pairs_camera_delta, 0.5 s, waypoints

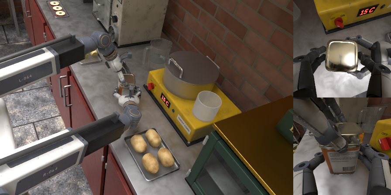R -96 -38 1275, -16 -51 85, 98 3 20, 67, tips 0 -44 145, 12 40 146, -12 39 146. L -93 -86 1246, 39 62 68, 12 70 -70, 77, tips 0 47 146, 12 -47 147, -12 -47 147. Camera 923, 16 -71 -69

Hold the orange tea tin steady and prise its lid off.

R: position x=+0 y=+0 z=+0 grip=-15 thumb thumb_x=+0 thumb_y=+40 thumb_z=-12 index index_x=+0 index_y=-33 index_z=-8 middle middle_x=+0 middle_y=-33 middle_z=-8 | L: position x=+2 y=-6 z=-4 rotation rx=+0.1 ry=+0.0 rz=+0.0 grip=-17 thumb thumb_x=+0 thumb_y=-42 thumb_z=-12 index index_x=+0 index_y=+33 index_z=-6 middle middle_x=+0 middle_y=+33 middle_z=-6
